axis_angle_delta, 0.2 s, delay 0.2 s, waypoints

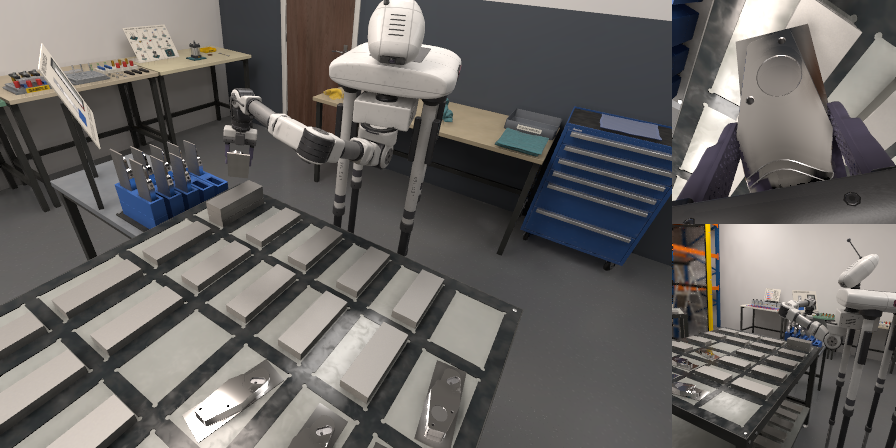R 428 -462 202, 14 -9 -99, -46 88 -15, 68. Base. Camera 1493 233 820, -78 -23 -58, -32 94 6

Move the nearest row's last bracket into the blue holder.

position: -2.5 -8.3 -1.0; rotation: 0.36 -0.72 -0.59 18.1; gripper: 5.8
base: 0.0 0.0 0.0
